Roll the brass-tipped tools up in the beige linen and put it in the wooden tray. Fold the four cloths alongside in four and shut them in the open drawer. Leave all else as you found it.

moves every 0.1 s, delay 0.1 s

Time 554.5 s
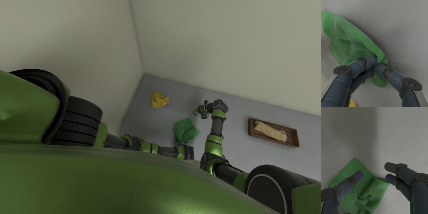C565 R576717334506600504595496469036t500473645i512526647m488526647e561649246 L541739280518581556444555437000t500509645i512496647m488496646e462650264 E518566

R480499518
R486500512502500502500
hold
R496499502
hold
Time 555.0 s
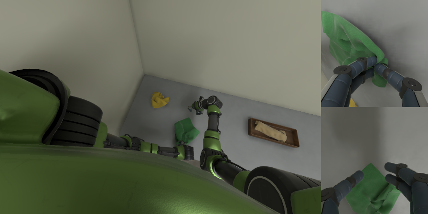C565 R569717341503600506595499470036t500473645i512526647m488526647e561649249 L541739280518581556445555437000t500509645i512496647m488496646e462650264 E518566

hold
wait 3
R498501498
R497504495499501500500
R494509491499502501500
R491514487498502501500
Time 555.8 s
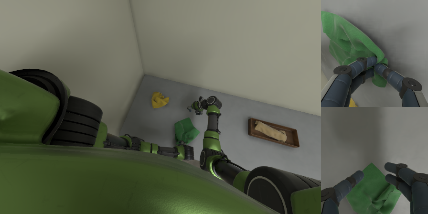C565 R568718340502600506595500469036t500473645i512526647m488526647e561649248 L541739280518581556444555437000t500509645i512496647m488496646e462650264 E518566

R489519484498503501500
R488524482497504501500
R489527482497504501500
R489529484497504501500
R491531486497504501500
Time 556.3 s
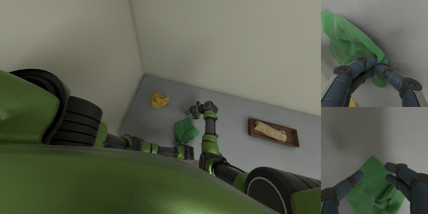C565 R564727334501600502594500465036t500473645i512526647m488526647e560649245 L541739280518581556445555437000t500509645i512496647m488496646e462650264 E518566

R492532489498504501500
R494530491
R495527494500502500500
R496520496
R497514497
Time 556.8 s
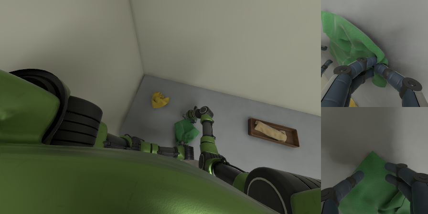C565 R561741330500600500592500461036t500473645i512526647m488526647e560649246 L541739280518581556445555437000t500509645i512496647m488496646e462650264 E518566

hold
R499503499
hold
hold
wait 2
R499501499
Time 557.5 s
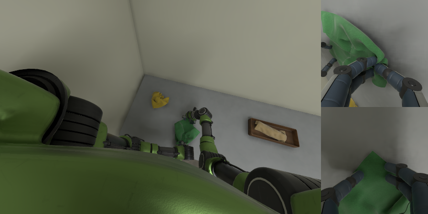C565 R561743330500600500592500460036t500473645i512526647m488526647e560649247 L541739280518581556444555437000t500509645i512496647m488496646e462650264 E518566

R499503499
R499504499
R499504499
hold
hold
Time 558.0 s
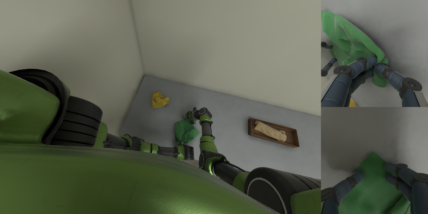C565 R561743330500600500592500460036t500473645i512526646m488526646e560649248 L541739280518581556445555438000t500509645i512496647m488496646e462650264 E518566

hold
R500503499t500504500i500496500m500496500
hold
Ri500496500m500496500
R499502498t500504500i500496500m500496500
Ri500496501m500496501
Rt500504501i500496501m500496501
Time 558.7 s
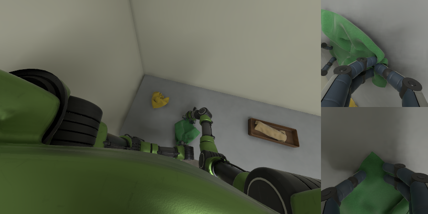C565 R561743330500600500592500460028t500477645i512522646m488522646e560649248 L541739280518581556445555437000t500509645i512496647m488496646e462650264 E518566

R499503498t500504501i500496501m500496501
Rt500504500i500495500m500495500
R499503498t500505500i500495500m500495500
Rt500505500i500495500m500495500
Rt500504500i500495500m500495500
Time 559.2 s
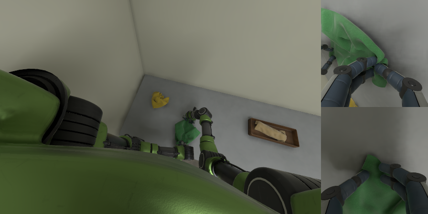C565 R561743330500600500592500460015t500483645i512515647m488516646e560649248 L541739280518581556445555437000t500509645i512496647m488496646e462650264 E518566

Rt500504500i500495500m500495500
Rt500504500i500495500m500495500
Rt500504500i500496500m500496500
Rt500504500i500496500m500496500
Rt500504500i500496500m500496500
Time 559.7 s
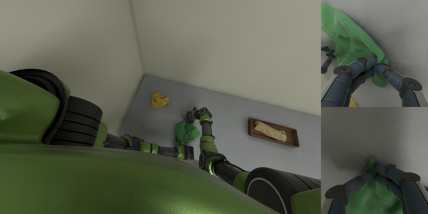C565 R561743330500600500592500460002t500490645i512508646m488509646e560649248 L541739280518581556445555437000t500509645i512496647m488496646e462650264 E518566

Rt500503501i500496501m500496501
Rt500503501i500496501m500496501
Rt500499500i500497500m500495500
Rt500502499i500497499m500498499
Rt500507497i500494497m500495497
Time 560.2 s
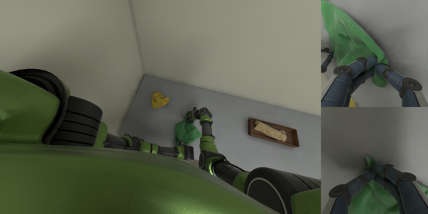C565 R561743330500600501592500460000t500491646i512505647m488504647e560649248 L541739280518581556445555437000t500509645i512496647m488496646e462650264 E518566

R499503498t500510496i500492497m500494497
Rt500511496m500493497
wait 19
R499501498499501500500 L499499500500499499500
R500499498499502500500 L497497500499497499500
R501495498499503500500 L495495502497495497500
R501490499500504500500i500491496 L492492503496492496500
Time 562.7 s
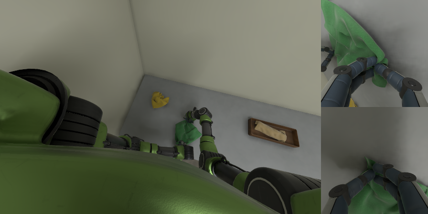C565 R561743330500600500591500459000t500492646i512506647m488504647e560649247 L540739280517581555446555436000t500509645i512496647m488496646e461650264 E518566

R502484500500506500500 L490489505495489495500
R502480500500507500500 L489486506494488494500
R502479500500507500500 L487484507493487493500
R503478501500507500500 L487483509493487493500
R503477502500508500500 L487482510494486493500
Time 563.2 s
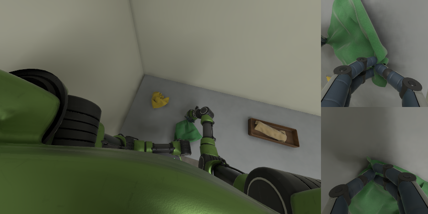C565 R563735330500600500587500451000t500492646i512506647m488504647e559650243 L536733283516585550464552423000t500509645i512496647m488496646e451651265 E518566

R503476501500508500500 L487481510494486493500
R502475501502509500500 L487480510495486493500
R502475501503509499500 L487479511496486493500
R502475501504509499500 L486478512497486493500
R502475501504509499500 L487477513497486493500
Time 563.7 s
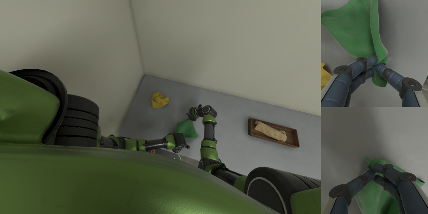C565 R564726331500600502581501441000t500492646i512505647m488504647e558650238 L531726287514587547483549414000t500509645i512496647m488496646e444650263 E518566

R503475502504508500500 L488477514497487494500
R503476502504508500500 L488478514497487494500
R503476502503508500500 L489478514497488494500
R502477501503508499500 L489478514498488495500
R501477501503508499500 L489477514498488495500
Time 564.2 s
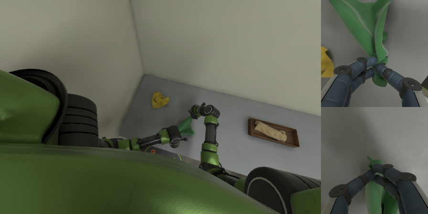C565 R565716332501600507573504432000t500493646i512505647m488504647e557651233 L526716293514588545504545411000t500509645i512496647m488496646e436649260 E518566

R501477501503507499500 L489477515498489495500
R502478502503507500500 L489477515498489495500
R502478502503507500500 L490477515498489495500
R502479502503507500500 L490477515498490495500
R502479501503506499500 L491477515498490495500
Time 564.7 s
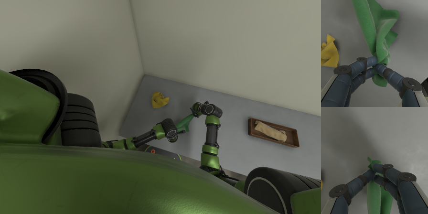C565 R566706333503599511565507424000t500493646i512505647m488504647e556651229 L522706301513589543523540411000t500509645i512496647m488496646e432648256 E518566

R501479501503506499500 L491477515498490495500
R501478501503506499500 L491478515498490496500
R501480501503506500500 L491479513498491496500
R501483501502505500500 L492482512498493497500
R501487501502503500500 L495486509499495497500
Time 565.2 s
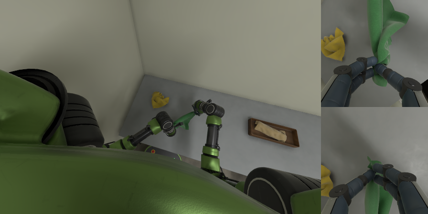C565 R567698334504599515559510420000t500493646i512505647m488504647e556651228 L519698306513590542536535414000t500509645i512496647m488496646e432648253 E518566

R500491500501502500500 L496490506499496498500
L498494503
hold
hold
R500499499
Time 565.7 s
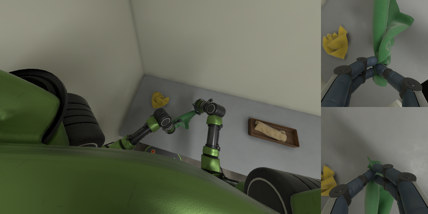C565 R567695335505599516557510418000t500493646i512505647m488504647e556651227 L517695309513590541541533415000t500509645i512496647m488496646e433648251 E518566

hold
hold
hold
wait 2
R501499500 L498500498
R502499501 L497500498
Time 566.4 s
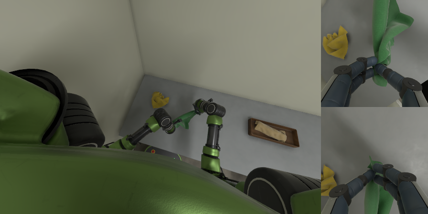C565 R567695335505599516557510418000t500493646i512505647m488504647e556651227 L517695309513590541541533415000t500509645i512496647m488496646e433648251 E518566

R503499501 L496499498
R503500501 L496499498
R503500500 L496499497
R503500500
R503499501 L497500497
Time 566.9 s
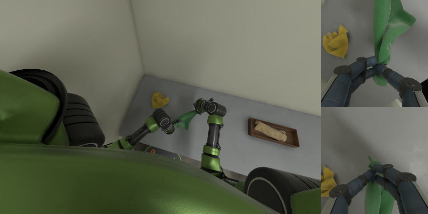C565 R569695335504599516557510418000t500493646i512505647m488504647e556651228 L516694308513590541541533415000t500509645i512496647m488496646e432647250 E518566

R503499501 L496500497
R503499501 L496500497
R503499501 L496499497
R503499501 L496499497
R503499501 L496500497
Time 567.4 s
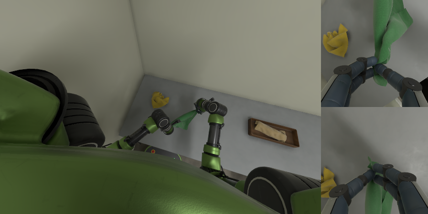C565 R570695336504599516557510418000t500493646i512505647m488504647e556651229 L515694307513590542541533415000t500509645i512496647m488496646e430647249 E518566

R503499501 L496500497
R503499501 L496500497
R503499501 L496499497
R503500500
R503500500 L497499497
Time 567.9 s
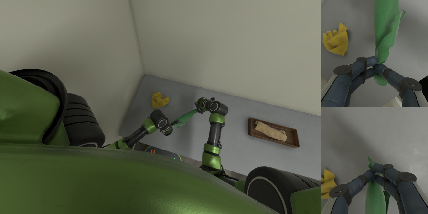C565 R571695337504599516557511418000t500493646i512505647m488504647e557651231 L513695307513590542541533415000t500509645i512496647m488496646e429646248 E518566

R503500500 L496500497
R503499501 L496500497
R503499501 L496500497
R503499501 L496499497
R503499501 L496499497
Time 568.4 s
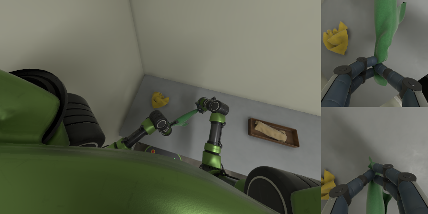C565 R573695338505599516557510418000t500493646i512505647m488504647e557651232 L512695306513590542541533415000t500509645i512496647m488496646e427646247 E518566

R503499501 L496499497
R503499501 L496500497
R503499501 L496500497
R503499501 L496500497
R503499501 L496499497
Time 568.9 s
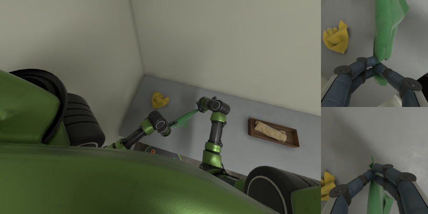C565 R574695338504599516557510418000t500493646i512505647m488504647e557651233 L510695305513590542541533415000t500509645i512496647m488496646e426645246 E518566

R503499501 L496499497
R503500500
R503500500 L497500497
R504500500 L497500497
R503499501 L496500497
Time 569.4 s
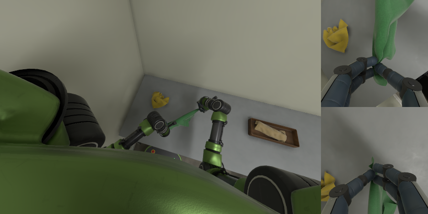C565 R575695339504599516557511418000t500493646i512506647m488502646e557651233 L509695304513590541541533415000t500509645i512496647m488496646e425645245 E518566

R502499500
hold
hold
hold
hold
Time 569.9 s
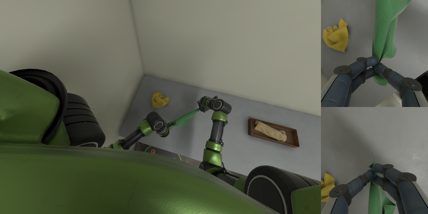C565 R576695339504599516557510418000t500493646i512506647m488502646e558651234 L508695304513590542541533415000t500509645i512496647m488496646e425645245 E518566

hold
hold
hold
L500499499
hold
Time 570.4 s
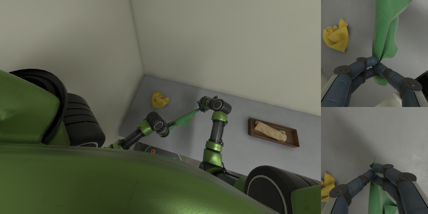C565 R576695339504599516557510418000t500493646i512506647m488502646e558651234 L508695304513590542541533415000t500509645i512496647m488496646e425645245 E518566

hold
hold
hold
hold
hold
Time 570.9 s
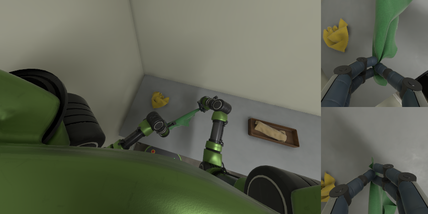C565 R576695339504599516557510418000t500493646i512506647m488502646e558651234 L508695304513590542541533415000t500509645i512496647m488496646e425645245 E518566

hold
hold
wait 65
R499499501 L498499501
R498499504 L497499503
R495498509 L495498508
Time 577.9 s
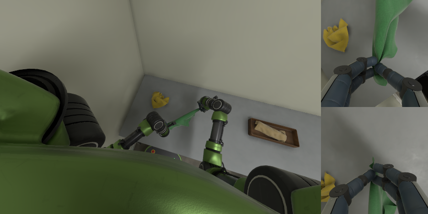C565 R576695340504599516557510418000t500493646i512506648m488502646e558651234 L508694305513590542541533415000t500509645i512496647m488496646e425645245 E518566

R492496513501501500500 L493497513
R490495518 L490497517
R488495520 L489496521
R488495522501500499500 L488496522501499500500
R487495523 L487496523
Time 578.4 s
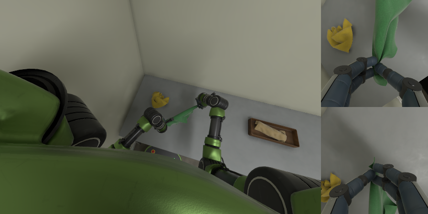C565 R572694347505599516556511418000t500493646i512506648m488502646e559650240 L505693312513590542541533415000t500509645i512496647m488496646e430645242 E518566

R487495523502501499500 L487497522
R487496522 L487497522500499500500
R487496522502501500500 L488496523
R487497522502501500500 L488497522500499500500
R490501517502501500500 L490501518499499500500
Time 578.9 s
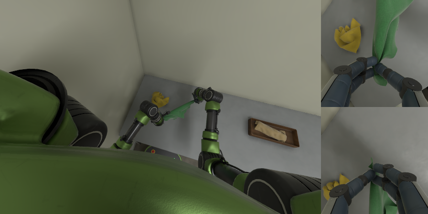C565 R567692356506598518555512418000t500493646i512506648m488502646e559649246 L500692321513590542542533416000t500509645i512496647m488496646e435647242 E518566

R493506511502502500500 L494507511499498500500
R498513501 L499513502498499501500
R502517494 L503518493498499501500
R506519487 L506519487497499501500
R508519483 L508519483497499501500
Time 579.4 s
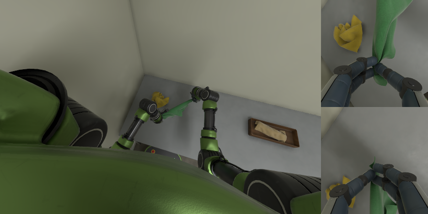C565 R566697359506598520554513417000t500493646i512506648m488502646e559649248 L499697324512591540543531415000t500509645i512496647m488496646e439647243 E518566

R510517481500501500500 L509517481497500501500
R510516480499501500500 L510516480497500501500
R510515479 L510515479497499500500
R511514479498501500500 L510514479497499500500
R511514479 L510514479497499500500
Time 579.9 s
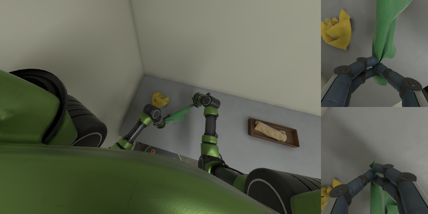C565 R570704351506598519553513416000t500493646i512506648m488502646e559650242 L503704316510593536544528415000t500509645i512496647m488496646e435647244 E518566

R510514480498501501500 L510514479497500500500
R510516480 L510515480497500500500
R510517481 L509517481497500501500
R510518481499500500500 L509518482497500501500
R509518482498500500500 L509518482497499501500
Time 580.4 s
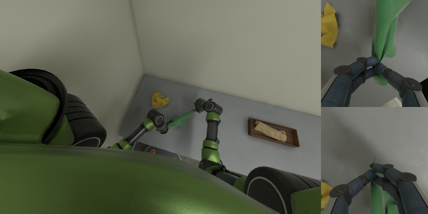C565 R574712342505599516552511415000t500493646i512506648m488502646e558651235 L507712307509594531544525414000t500509645i512496647m488496646e432647246 E518566

R509518482 L509518482497499500500
R508519483498501501500 L508519482496500500500
R508519482 L508519483496500500500
R508519483 L508519483
R508520483499500500500 L508519483497500501500
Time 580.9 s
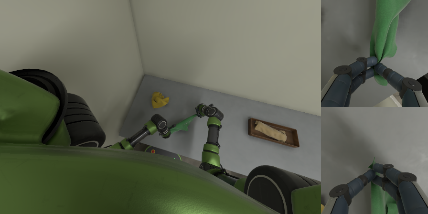C565 R578720335504599514551510415000t500493646i512506648m488502646e557651232 L511720300508596527544521413000t500509645i512496647m488496646e431647249 E518566

R509520483498500500500 L508519483497500501500
R509519483 L508519483497500501500
R508519482 L508519483497499500500
R508519482499501500500 L508519482497499500500
R508519482498501500500 L509519482497500500500
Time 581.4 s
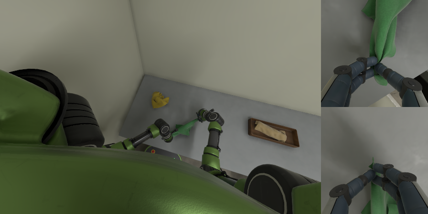C565 R581727329504599512551508415000t500493646i512506648m488502646e556651230 L514727294507597524545518412000t500509645i512496647m488496646e432648252 E518566

R509518482 L509518482497500500500
R510517482 L509518481497500501500
R510516481499500501500 L509517481497500501500
R510516481 L509516481497500500500
R509515482499500500500 L508514482497500500500
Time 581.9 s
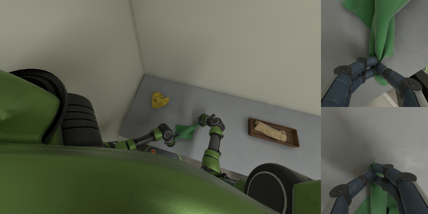C565 R585735322503599510551507414000t500493646i512506648m488502646e556651229 L518735287505598520545515412000t500509645i512496647m488496646e434649256 E518566

R507513484499500500500 L508512483
R506509487 L506509487
R504506491499500500500 L504507491499500500500
R502503494
hold
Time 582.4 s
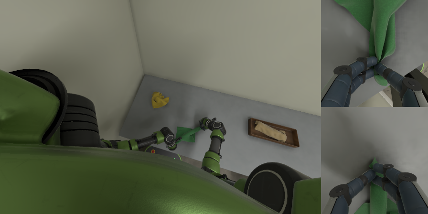C565 R588740316503600509551506414000t500493646i512506648m488502646e555651228 L521740281505598517545513412000t500509645i512496647m488496646e436649259 E518566

L499500498
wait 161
Lt500493497i500506497m500504498
Lt500501499i500496499m500495500
Lt500513501i500484500m500484501
Lt500519501i500478500m500479501
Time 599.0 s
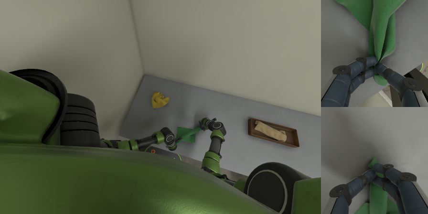C565 R588740316503600508551506414000t500493646i512506648m488502646e555651228 L521740281505598517545513412000t500510645i512494646m488493646e436649259 E518566

Li500481500m500483500
Li500489500
hold
Li500499500
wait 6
L500497500499499500500
L500493501499498500500
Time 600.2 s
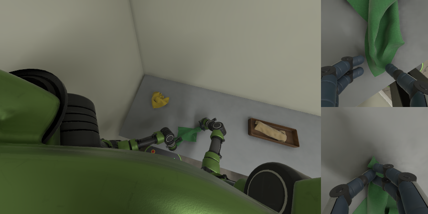C565 R588740316503600508551506414000t500493646i512506648m488501646e555651228 L521740281505598517545513412037t500528646i512474647m488474646e436649259 E518566

L501487503499495500500
L502481505498492499500
L503478508497488499500
L504479511496485498500
L506484514495482498500
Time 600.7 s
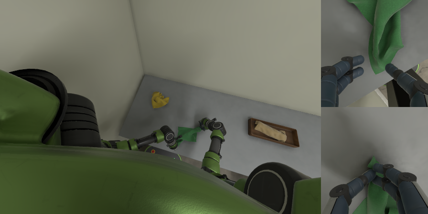C565 R588740316503600508551506414000t500493646i512506648m488501646e555651228 L522734283505599515552510415037t500528646i512474647m488474646e435649258 E518566

L507489515495481498500
L509493516495480498500
L509495516495480498500
L510496516495480498500
L511496516495480498500
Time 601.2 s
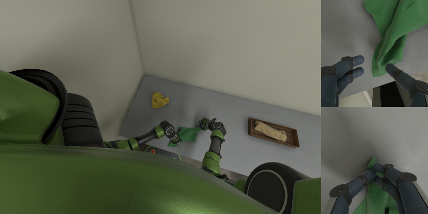C565 R588740316503600508551506414000t500493646i512506648m488501646e555651228 L525730289504600507575502434037t500528646i512474647m488474646e438649257 E518566

L512497516495480497500
L513497516496480497500
L514498516496480497500
L515498517495480498500
L514498516495482498500
